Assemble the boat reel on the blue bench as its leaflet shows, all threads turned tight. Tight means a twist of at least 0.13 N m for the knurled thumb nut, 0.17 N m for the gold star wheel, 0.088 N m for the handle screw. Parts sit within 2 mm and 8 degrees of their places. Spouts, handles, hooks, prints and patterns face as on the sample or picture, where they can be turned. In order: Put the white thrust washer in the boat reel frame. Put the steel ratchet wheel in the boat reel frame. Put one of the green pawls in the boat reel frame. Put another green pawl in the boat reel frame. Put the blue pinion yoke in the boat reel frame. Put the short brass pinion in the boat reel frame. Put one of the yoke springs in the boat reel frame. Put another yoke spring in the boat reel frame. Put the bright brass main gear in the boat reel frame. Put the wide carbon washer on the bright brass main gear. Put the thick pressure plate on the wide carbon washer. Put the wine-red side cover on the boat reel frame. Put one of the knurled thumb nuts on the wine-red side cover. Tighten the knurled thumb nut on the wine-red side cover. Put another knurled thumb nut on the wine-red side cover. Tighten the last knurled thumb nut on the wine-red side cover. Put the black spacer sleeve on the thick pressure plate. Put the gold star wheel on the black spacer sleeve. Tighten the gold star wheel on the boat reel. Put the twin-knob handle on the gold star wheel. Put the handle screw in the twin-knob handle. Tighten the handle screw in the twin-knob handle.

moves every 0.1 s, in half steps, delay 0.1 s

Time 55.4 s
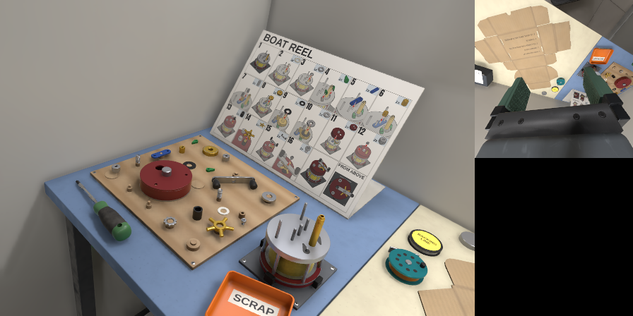C532 R576527277500600500401500514094e519458216

hold
B500500503
B499500509
B499500520
B498500530
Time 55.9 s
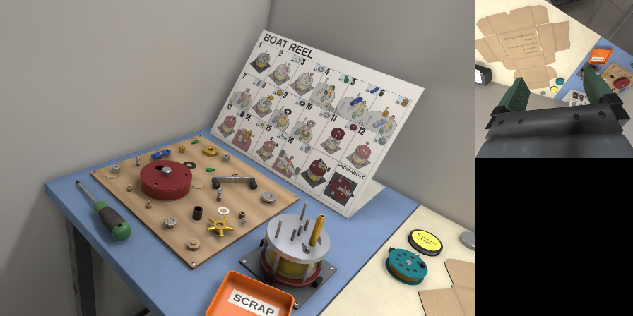C532 R574527278500600500401500512094e519458216

B497500539
R498500500 B497500547
B497500554
B496500561
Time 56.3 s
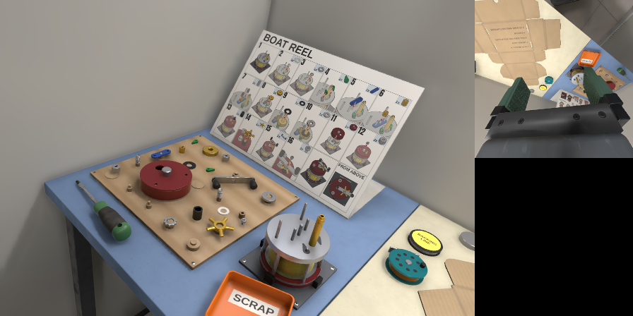C532 R562527285500600500400500499094e516458216

B495500566
B495500571
B495500576
R498500502 B495500579
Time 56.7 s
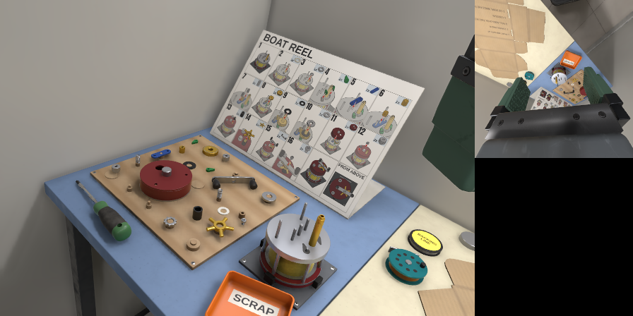C532 R545527291500600500402500482094e510458216

B494500580
B494500580
B494500580
B495500579
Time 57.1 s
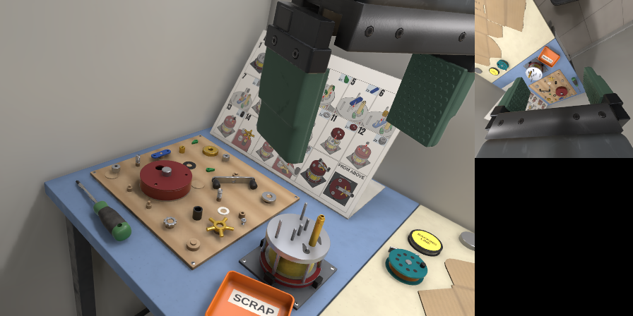C532 R516527295500600500410500456094e504458214

B495500576
B495500571
B495500566
R502500500 B496500559
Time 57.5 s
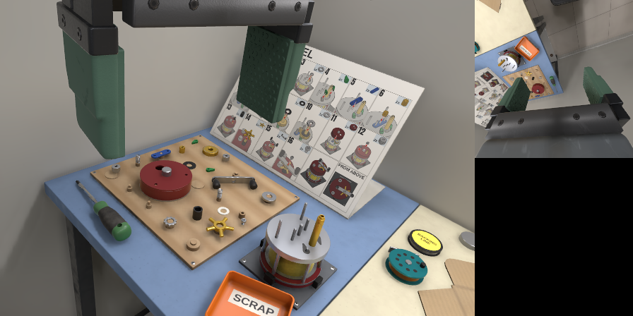C532 R492527293500600500422500437094e498458210

B497500552
B497500544
B497500536
B498500526
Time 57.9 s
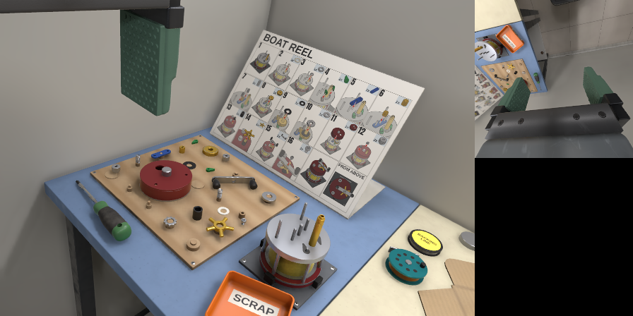C532 R476527288500600500433500426094e495458207

B499500517
R502500502 B499500508
B504500506
B515500512
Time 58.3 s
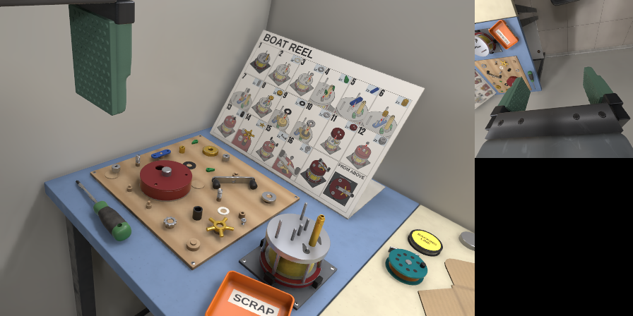C532 R472527286500600500437500423094e494458206

B529500522
B540501532
R496500501 B549502540
B556502546
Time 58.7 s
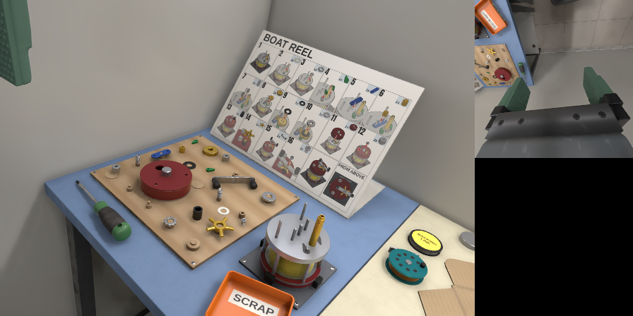C532 R457527291500600500441500419094e484458212

B561502548
B562503551
B561503552
R500500498 B557502547
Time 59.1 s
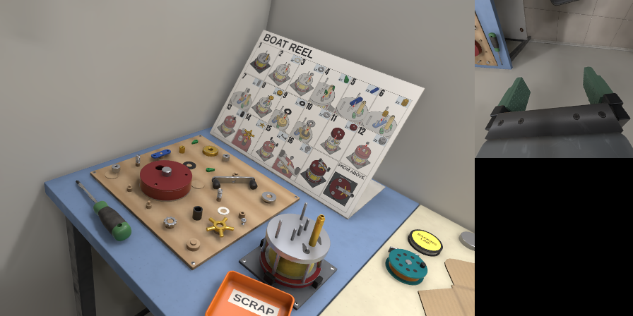C532 R415527297500600500456500410094e458458223

B550502540
B541501534
B531501525
B518501514
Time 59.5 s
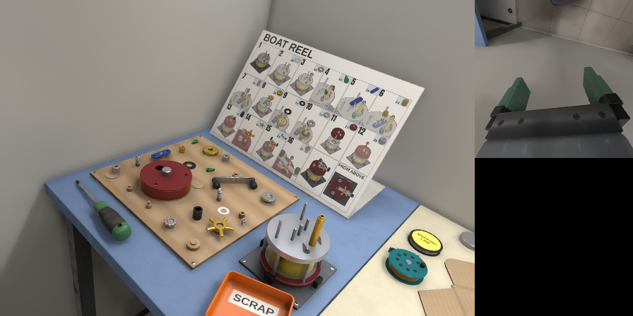C532 R385527297500600500467500406094e435458229

R504500501 B507500505
B501500497
B502500491
B504500485
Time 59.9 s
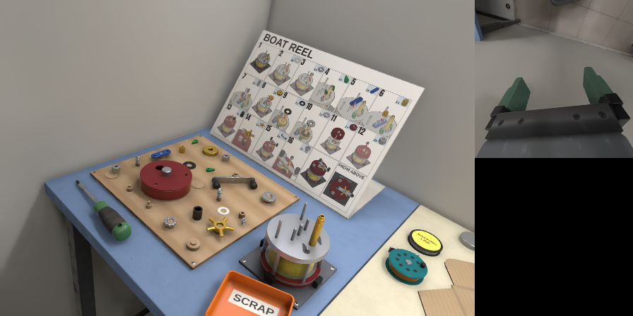C532 R381527297500600500468500405094e430458230

B506500479
B507500473
B509500468
R500500502 B510500463
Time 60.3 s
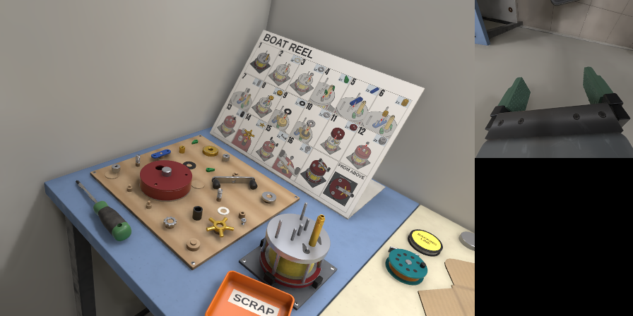C532 R384527302500600500463500407094e429458233

B512500458
B513500453
B515500448
B516499443
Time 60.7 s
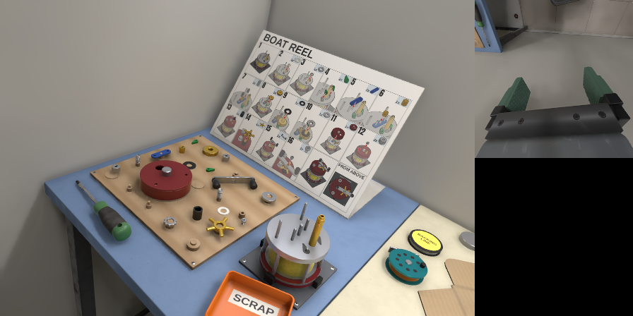C532 R391527312500600500452500412094e427458237

B517499438
B518499435
R502500500 B519499432
B520499428
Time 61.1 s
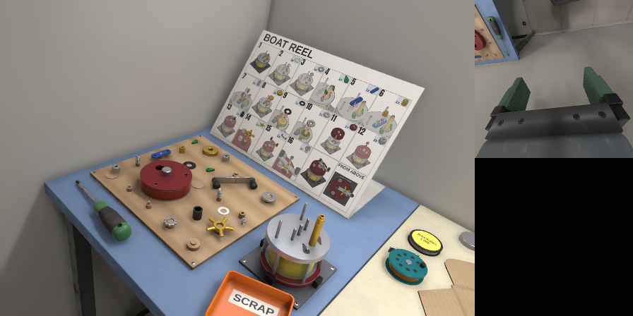C532 R405527327500600500435500424094e425458245

B522499424
B522498421
B523498418
B523498418
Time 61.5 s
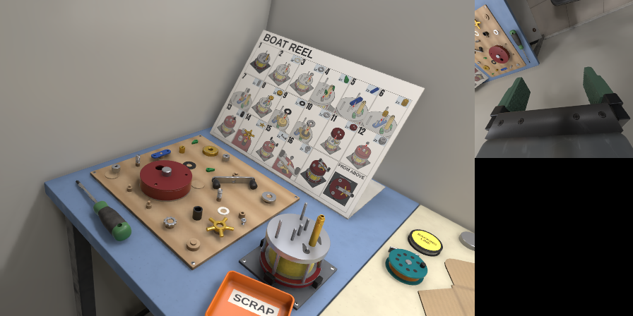C532 R424527339500600500419500441094e425458254

B524498417
B524498415
B524498414
B524498414
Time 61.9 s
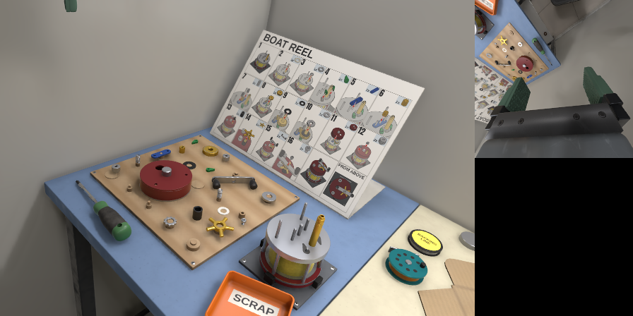C532 R447527347500600500407500463094e427458265

B525498414
B525498414
B524497414
B523497416
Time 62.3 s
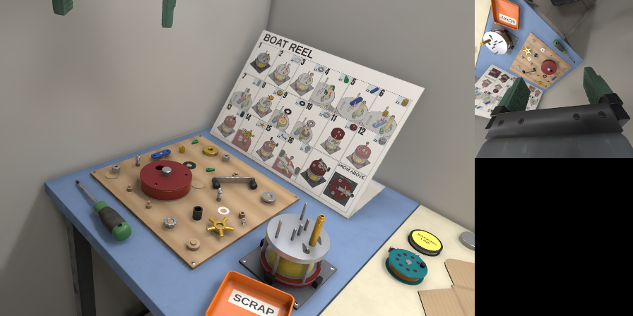C532 R472527349500600500401500489094e431458275

B523498419
B523498423
B523498423
B522498424
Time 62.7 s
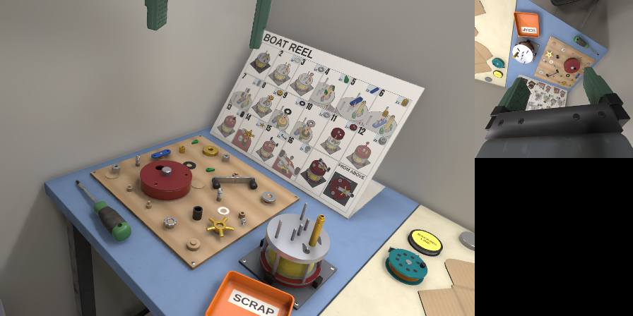C532 R496527344500600500401500514094e438458283

B521498428
B519498432
B518498436
B518498439
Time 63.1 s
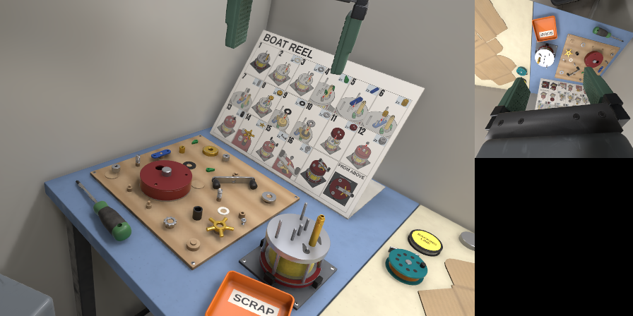C532 R514527336500600500406500533094e446458288

B517498442
B515498447
R500498500 B514498452
B513498457
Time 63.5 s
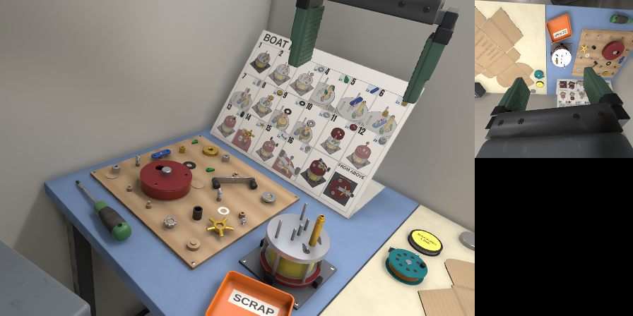C532 R530527325500600500414500551094e453458292

B511499461
B509499466
B508499470
B507499475
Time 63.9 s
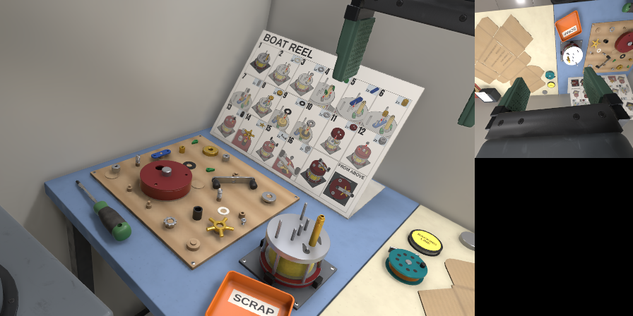C532 R537527319500600500420500560094e458458293

B505499481
R498500500 B503499487
B502499492
hold
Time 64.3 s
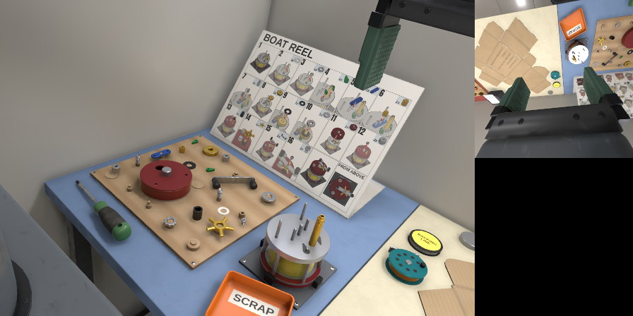C532 R541527314500600500424500565094e460458294

hold
hold
hold
hold
R497508507500498500460 B500500500
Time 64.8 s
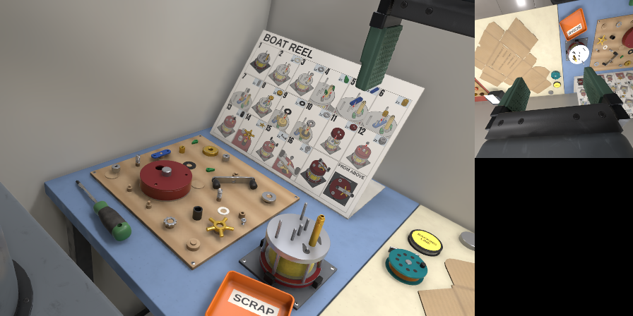C532 R541527314500600500424500565094e461458294

R491520516500496500460
R484538530500490500460
R479554544500486500500
R473566553500484500500
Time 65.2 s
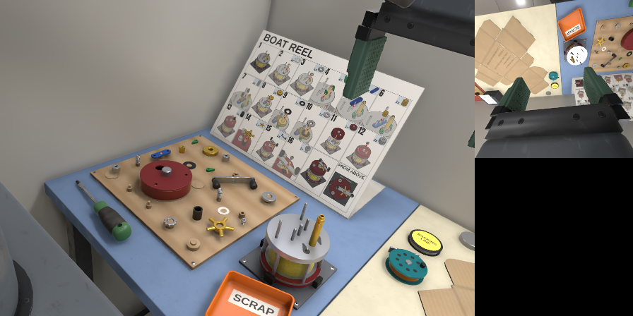C532 R539532318500600500421500562094e461458294

R470572558500482500460
R471574560502482500460
R471576562502482500460
R469576560500482500500
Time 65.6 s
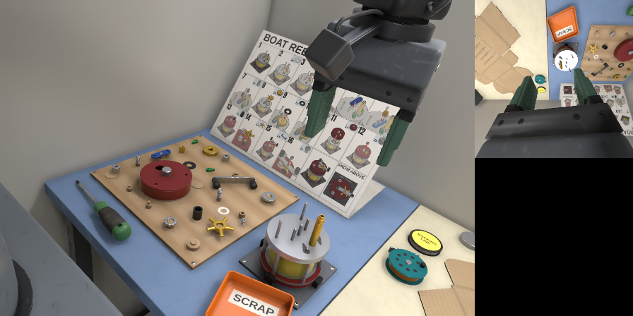C532 R533547330500600500414500551061e464459298

R469574560500482500500
R471574560502482500500
R471574560502482502500
R471574560500482500500
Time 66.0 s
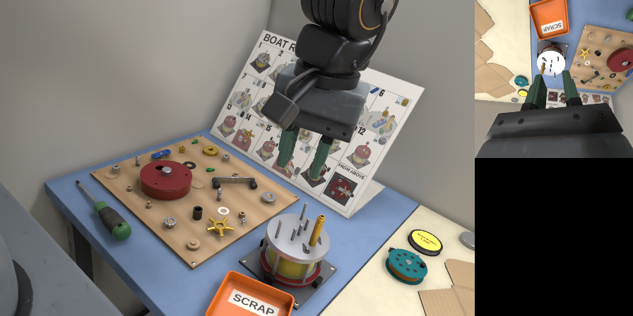C532 R527562342500600499408501540030e470462306

R471574562500482500500
R469576562500482500500
R471574560502482500500
R471574560502480500500
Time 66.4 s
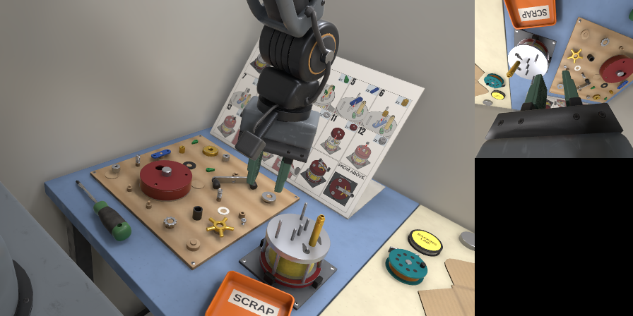C532 R520578355500600499404500527030e476469318

R471574560500480500500
R471572560500482500500
R472568556502484500500
R479560544502488500500
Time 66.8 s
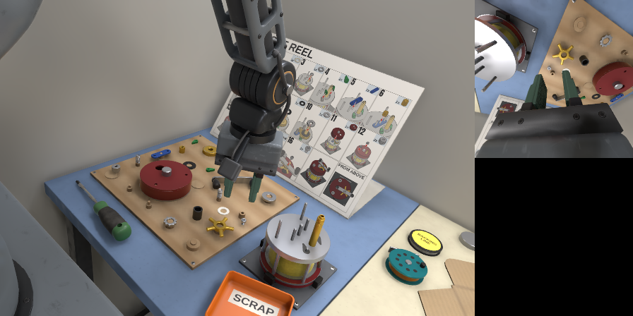C532 R513595368500600499401500512030e480478331

R486550530500492502500
R493536516500494502500
R499522504502498500500
R500510500
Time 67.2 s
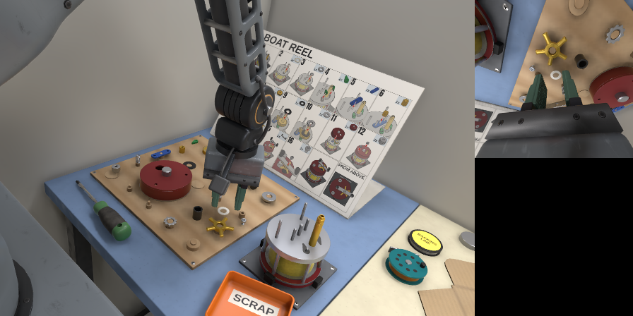C532 R509608377500600499400500504030e482487340

hold
hold
R500500500
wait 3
R500504498
R497508497
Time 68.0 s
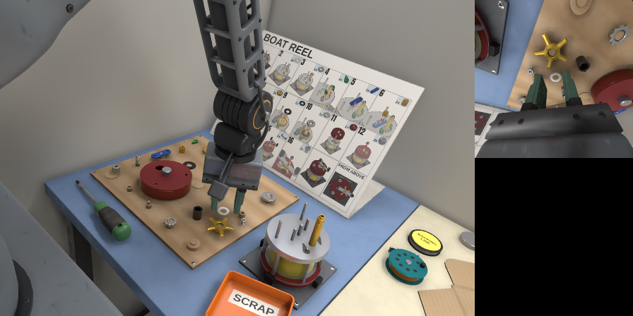C532 R509610377500600500400500504030e482488340

R497516497
R500520498
R500520500
R500516500
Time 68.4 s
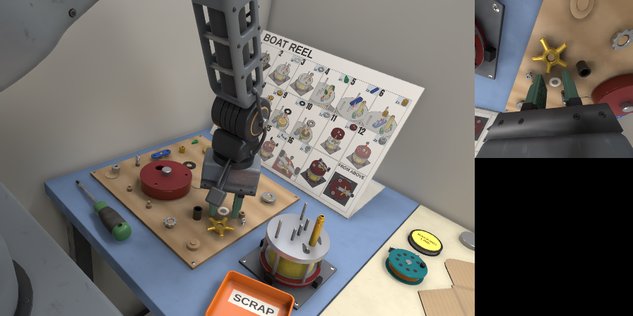C532 R508613377500600500400500504030e483489341

R500510500
R500506500
hold
R500502500500500500487
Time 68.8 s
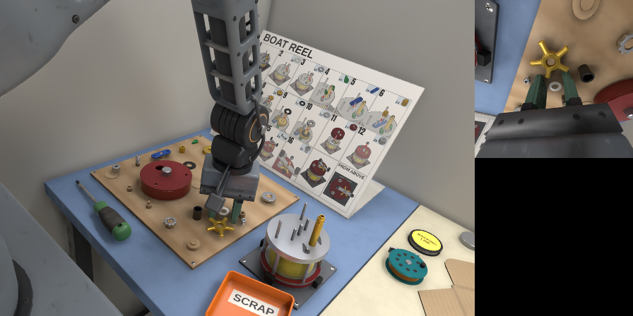C532 R508615377500600500400500504030e484491342

hold
hold
hold
hold
hold
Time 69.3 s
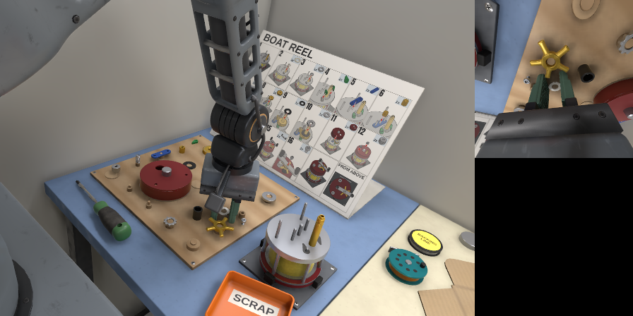C532 R508615377500600500400500504022e484491342

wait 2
R500494500
R500480498
R505458495
R515442486500502500500
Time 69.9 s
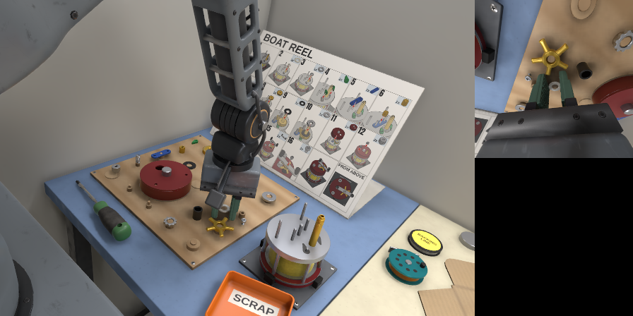C532 R508612376500600500400500504022e483490342

R531438466500506500500
R548440450500508500500
R556440442500510500500
R560440439498510500500
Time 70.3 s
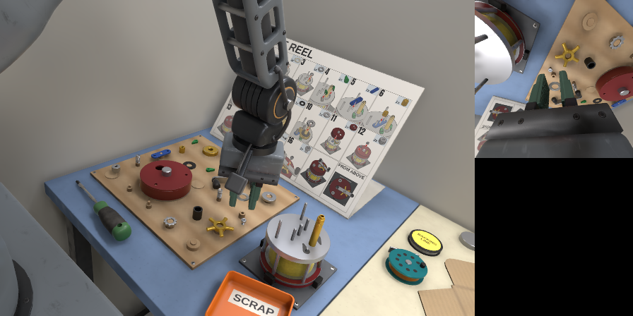C532 R516599368500600501400500508022e483481332

R560442437498510500500
R560444439500510500500
R558444442500510500500
R555446444498510500500
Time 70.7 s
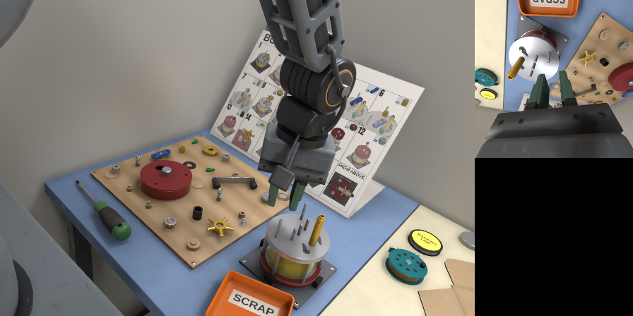C532 R528588357500600501401500515022e484474320

R548460450498508500500
R540476460500508500500
R525496476
R510510491
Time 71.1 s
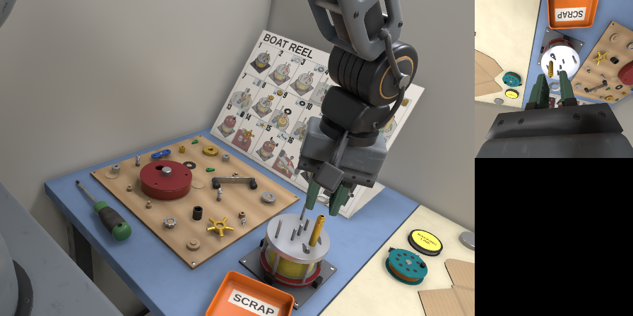C532 R539579346499600501402499522022e485471313

R502510498
R500504500
hold
hold
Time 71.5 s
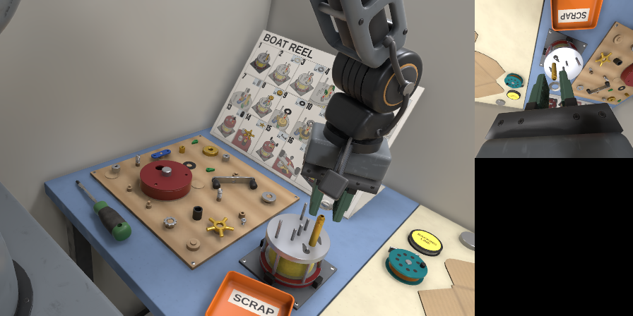C532 R540580345500600500403500522022e486472313

R500500500
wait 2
R500502500
R502506500
R502508502
R502510502500502500500
R500510500
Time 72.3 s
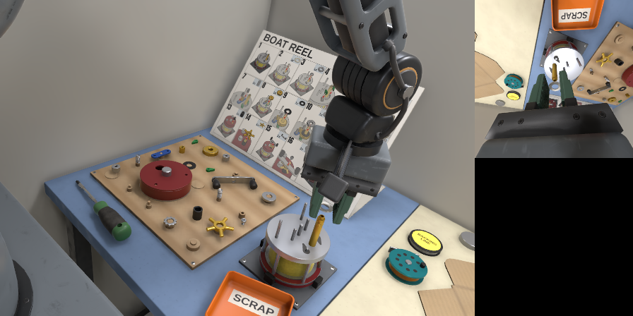C532 R540581344500600500403500522022e487473313

R500510500
R500510500
R500512500
R500512500
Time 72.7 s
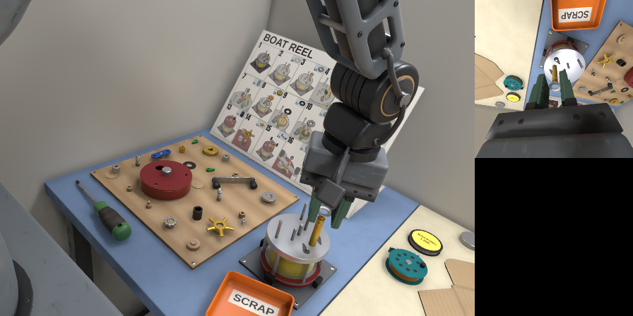C532 R541583345500600500403499523022e488474314

R500510500
R500510500
R500510500
R500510500
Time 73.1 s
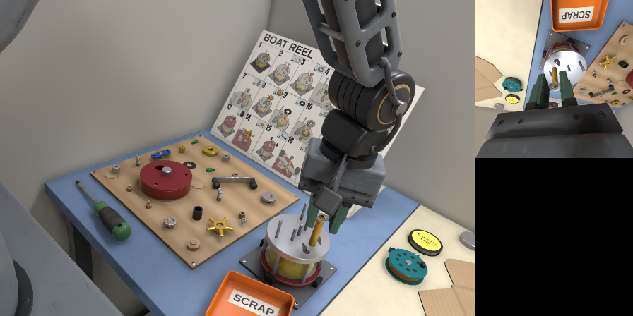C532 R541586345500600500403500523022e489475315

R500510500
R500510500
R500510500
R500510500
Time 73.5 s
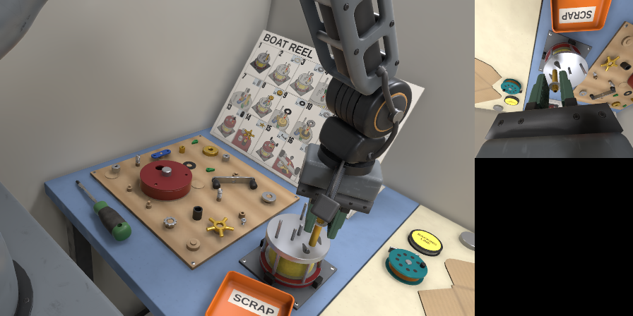C532 R541588345500600500403500523022e490476315

R500512500
R502512500
R502510500
R500510500
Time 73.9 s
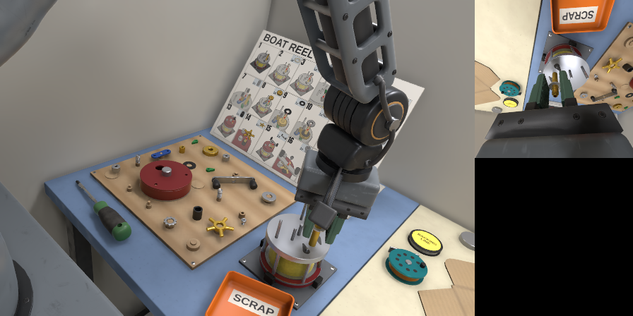C532 R540590345500600500403499523022e492477316

R500510500
R500512500
R500510500
R500510500
